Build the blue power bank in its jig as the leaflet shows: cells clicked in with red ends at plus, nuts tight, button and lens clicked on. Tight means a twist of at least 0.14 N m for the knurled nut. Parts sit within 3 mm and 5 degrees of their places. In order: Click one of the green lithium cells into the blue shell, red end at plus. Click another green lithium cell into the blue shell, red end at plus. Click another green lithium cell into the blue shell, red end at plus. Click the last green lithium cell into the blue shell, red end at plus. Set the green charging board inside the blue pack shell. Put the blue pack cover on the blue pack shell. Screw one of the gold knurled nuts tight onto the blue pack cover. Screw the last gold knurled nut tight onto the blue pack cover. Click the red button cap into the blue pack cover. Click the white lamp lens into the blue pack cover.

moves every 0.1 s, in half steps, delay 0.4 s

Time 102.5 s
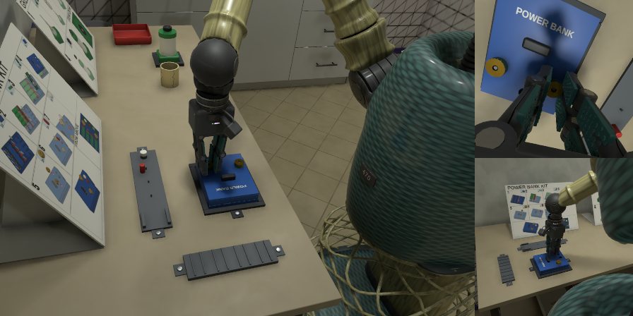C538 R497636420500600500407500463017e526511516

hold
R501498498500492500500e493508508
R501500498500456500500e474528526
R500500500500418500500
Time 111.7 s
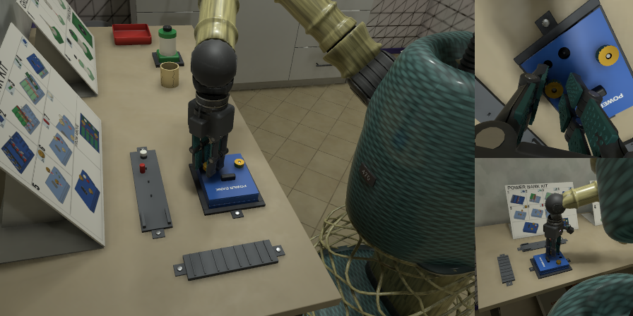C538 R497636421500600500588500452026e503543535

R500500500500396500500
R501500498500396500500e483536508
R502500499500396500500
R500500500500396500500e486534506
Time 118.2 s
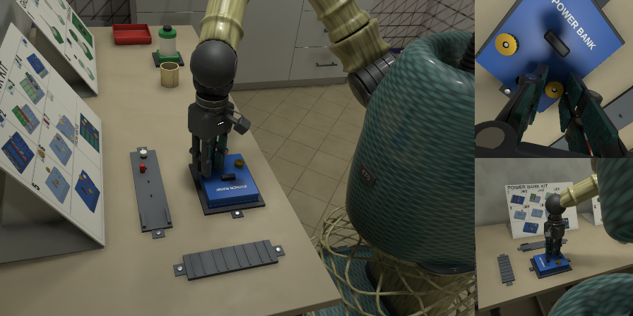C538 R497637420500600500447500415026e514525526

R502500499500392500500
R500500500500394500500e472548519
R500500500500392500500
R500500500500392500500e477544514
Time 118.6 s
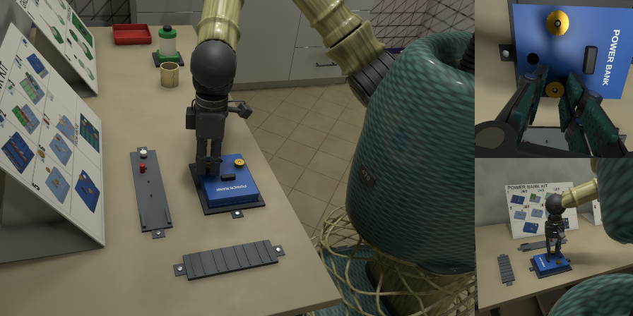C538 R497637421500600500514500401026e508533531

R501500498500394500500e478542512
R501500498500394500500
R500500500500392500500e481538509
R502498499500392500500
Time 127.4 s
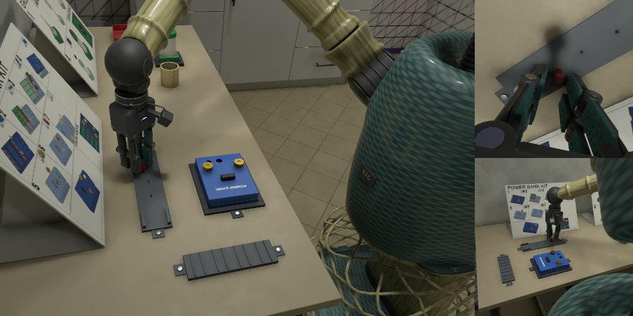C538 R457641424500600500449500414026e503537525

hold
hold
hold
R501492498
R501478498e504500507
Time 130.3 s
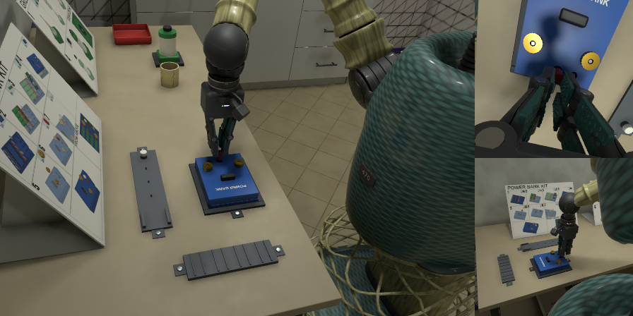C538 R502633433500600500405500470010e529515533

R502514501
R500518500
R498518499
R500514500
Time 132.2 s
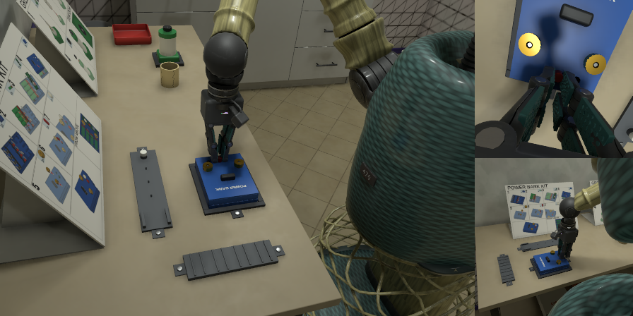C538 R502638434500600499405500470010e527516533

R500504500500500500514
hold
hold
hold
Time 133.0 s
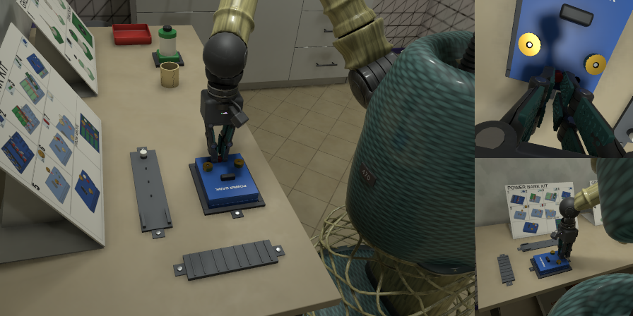C538 R502638433500600499405500470010e527516532

R498472499502498501500e509498511
R483470501502492501500
R464478502500484500500
R427488506501472498500e469534520
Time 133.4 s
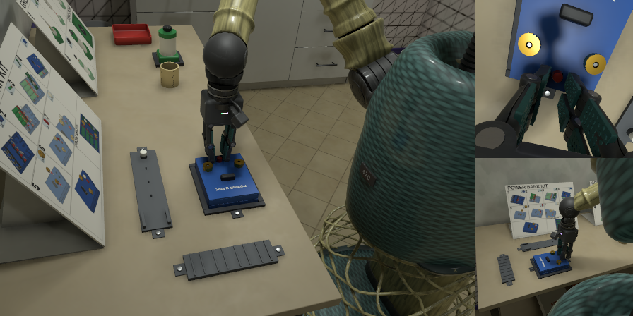C538 R502638433500600499405500470024e527516532

R395494511500464500500e452550522
R378502512500460500500e447554516
R376506512500460500500e448554508
R378514511499460502500e448554500
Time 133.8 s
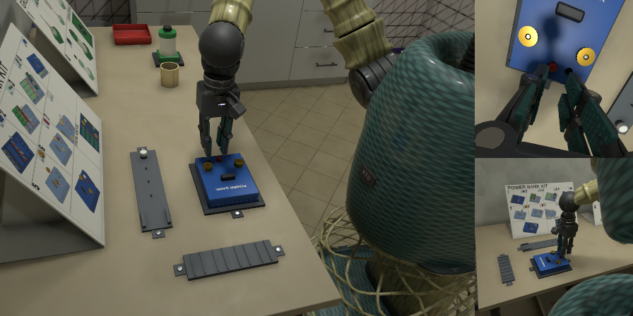C538 R498632434500600500407500464024e528517535

R386520511499462502500e452550494
R414522510501468502500e462540493
R448520506501476502500
R479512500499486502500
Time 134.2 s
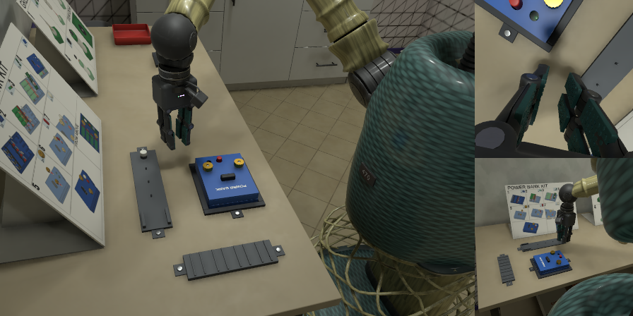C538 R474632436501600500420501440024e517528538

hold
hold
hold
R501512498
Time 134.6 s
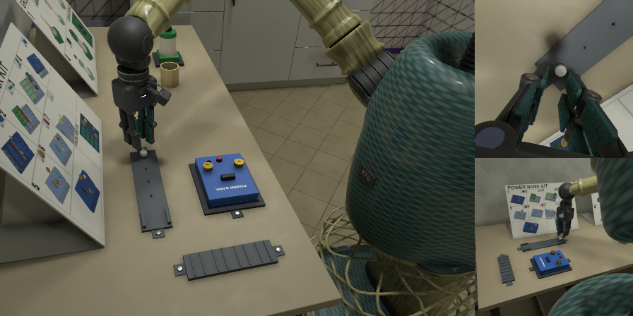C538 R454637439501600500438501422024e508538538

R501524498
R501526498
R502516499
R502506499
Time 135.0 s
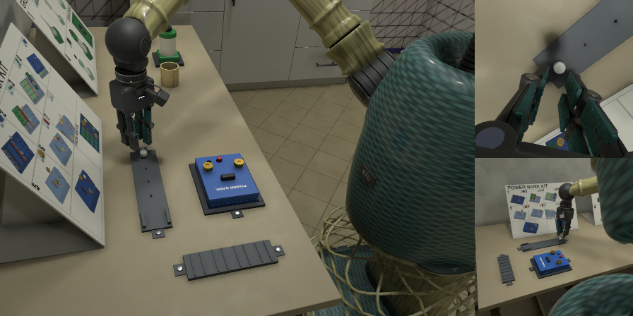C538 R454637439501600500438500421024e508538537

hold
hold
R500500500500500500475
hold
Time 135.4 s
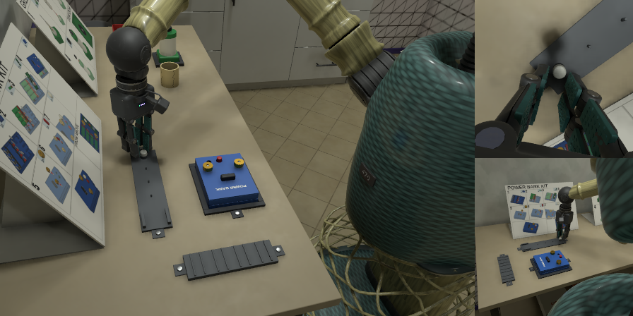C538 R454642438501600500438500421024e507538536

hold
hold
R500498500
R500486500
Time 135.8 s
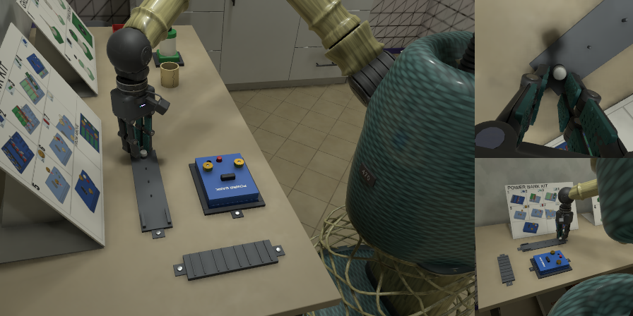C538 R454642438501600500438500421017e507538536

R502474499e507494506
R514470496e510492507
R527474493e513486506
R555476489e521478506
R584476483e527472508
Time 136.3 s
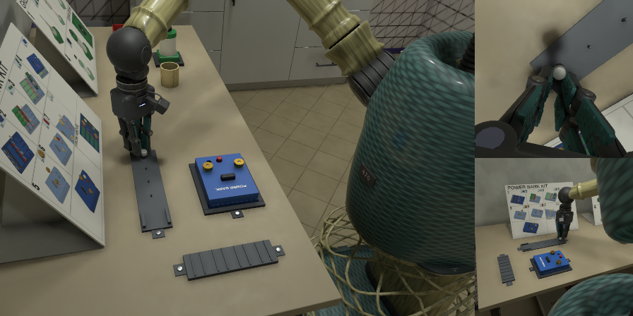C538 R454641438501600500438500421014e507538537

R601480481e529470506
R604488480e529470502
R602496479501498498500e524474497
R595500480e519478493
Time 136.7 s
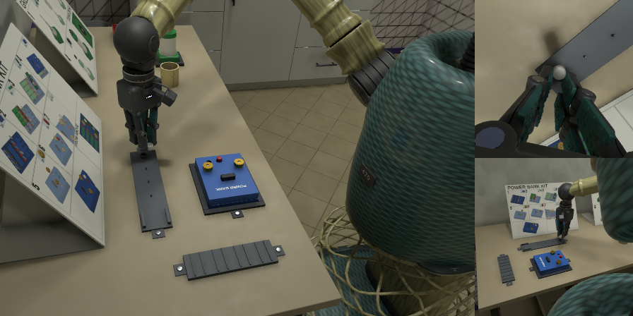C538 R460635437501600500438500421014e510535538

R573508486e510484493
R544514492e502494492
R520512497
hold
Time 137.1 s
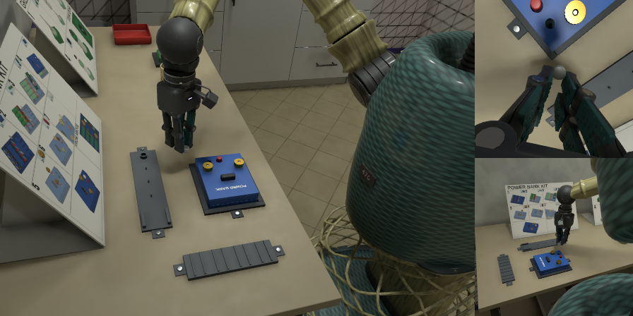C538 R482633433500600500439500421014e516528538

hold
R501500498
hold
hold
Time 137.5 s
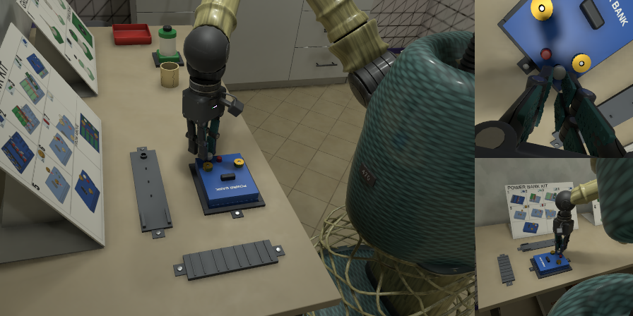C538 R493634431500600500439500421014e518526537

R500504500
R500508500
R500512500
R500512500
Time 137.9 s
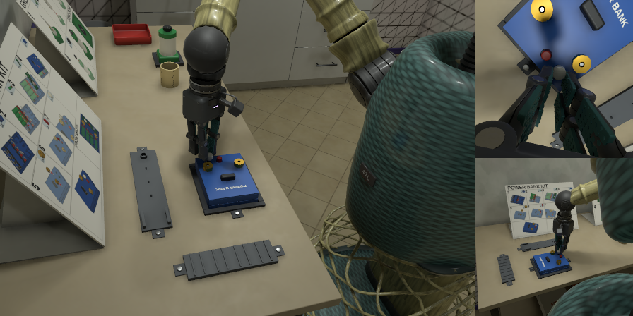C538 R493634431501600500439500421014e518526537

R500510500
R500508500
hold
hold
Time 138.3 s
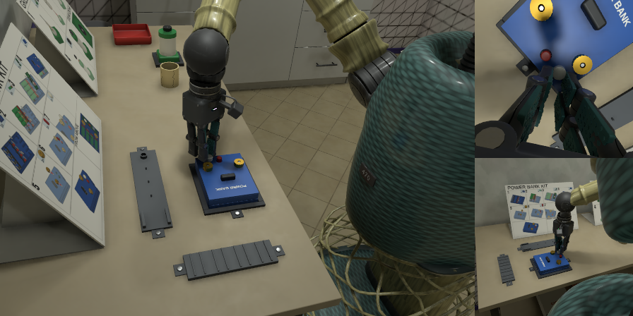C538 R493636431501600500439500421014e517526536

R501510498
R501516498
R500522500e491506495
R500528500501500502500e490508493
hold
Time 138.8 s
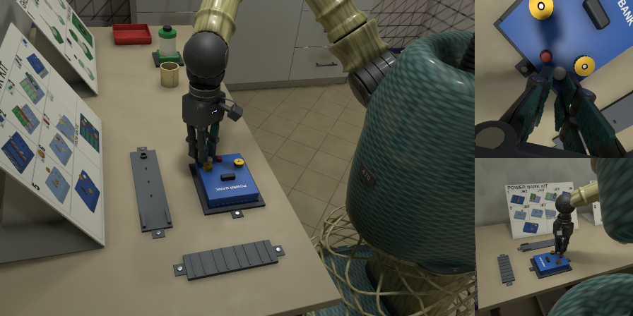C538 R493637431501600500439500421014e517527536

R501524498
R501514498
R501504498
R501502498
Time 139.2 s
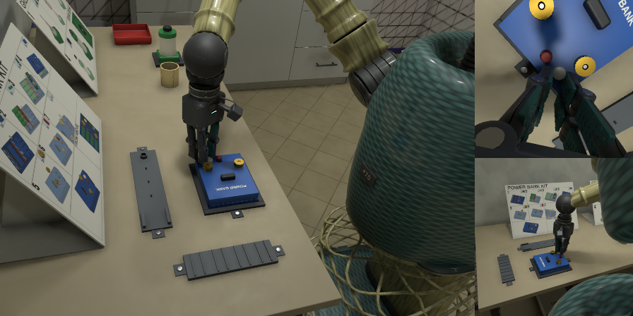C538 R493638431501600499439500421014e516528537

hold
hold
R500504500500500500510
R500504500500500500506
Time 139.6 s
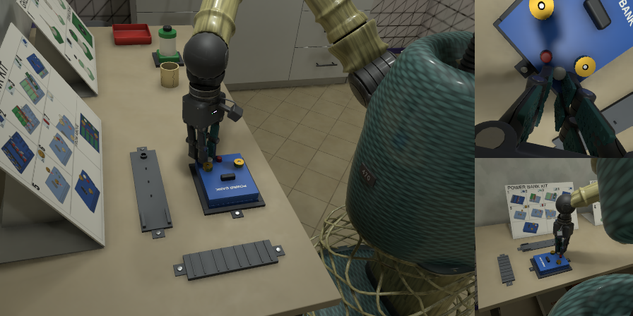C538 R493638431501600500439500421014e517527537

hold
R501504498502500501495
R501500498
R501484498
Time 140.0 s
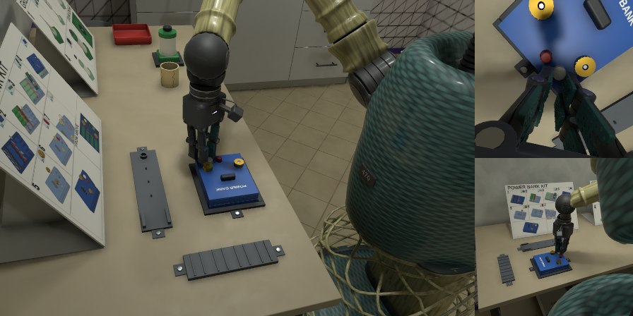C538 R493638431500600500439500421017e517527536

R500468500e511496514
R500472500e507498512
R500490500e503500505
Re502498501
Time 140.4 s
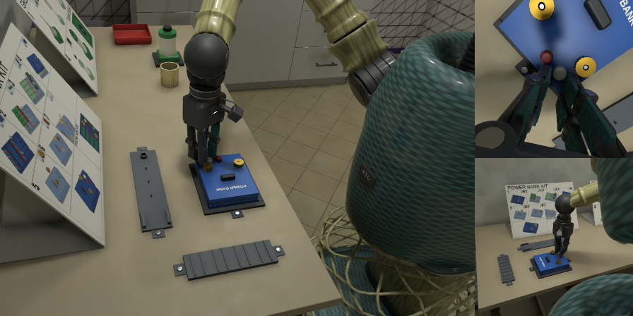C538 R493638431501600501439501421018e517527536

hold
R500496500500500500540
R502484499500500500540
R506466500500500500540
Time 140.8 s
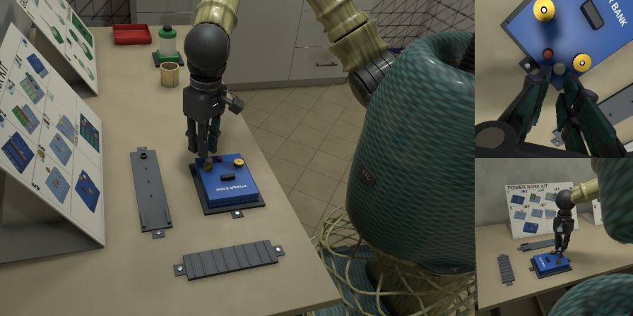C538 R493633431500600500439501421018e518526537

R520438502499500502530e527484520
R533416501e538478528
R543406502e547474526
R547412503501500498500e545476524
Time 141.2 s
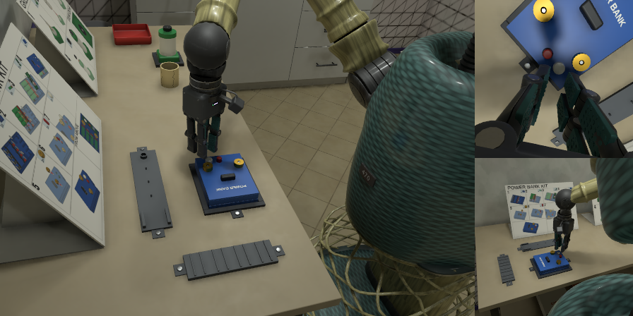C538 R493632431501600500439501421030e519525538

R541434503e535482516
R527458501e522488511
R513482499
hold
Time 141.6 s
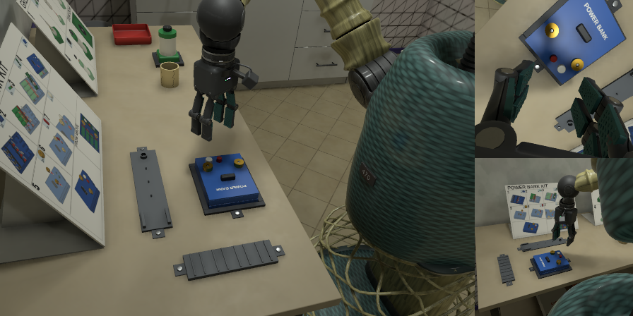C538 R499616431499600500439499421060e527521542

hold
hold
hold
hold
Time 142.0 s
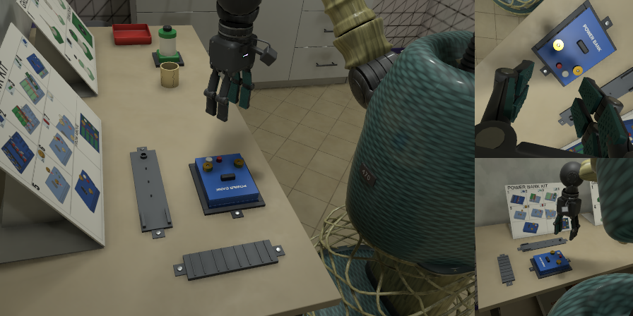C538 R505605432500600500439500421060e532518545

hold
hold
hold
hold
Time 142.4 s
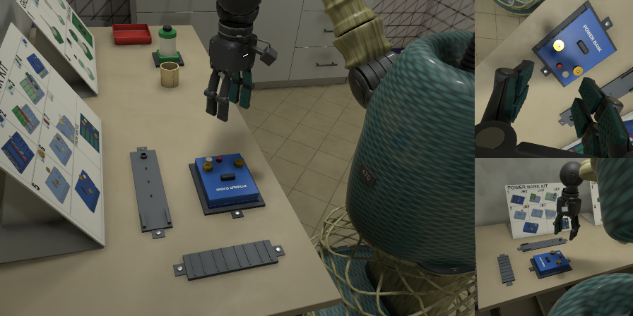C538 R505606432500600500439500421060e532518545

hold
hold
hold
hold
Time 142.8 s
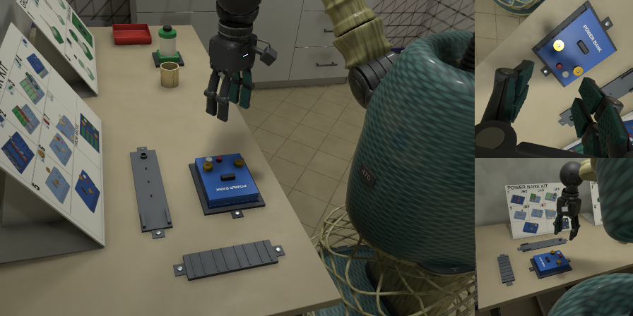C538 R505606432500600500439500421060e532518545

done
